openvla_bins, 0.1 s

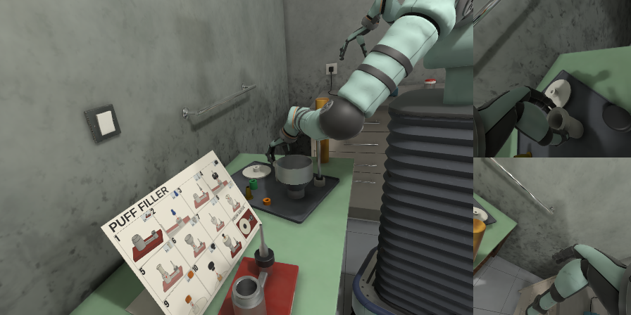R 486 -420 1087, 14 92 38, -73 -16 67, 81, tips 13 -10 103, 18 89 104, 3 90 105. L 162 15 986, 14 91 38, 75 16 -64, 42, tips 13 -13 105, 18 -67 105, 3 -67 105. Base. Camera 489, -13 -92 -38

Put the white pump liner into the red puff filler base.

128 128 128 128 128 128 255 128 128 128 128 128 128 128 128 128 128 128 128 128 128 128 83 128 128 128 128 128 128 128 128 128 128 128 128
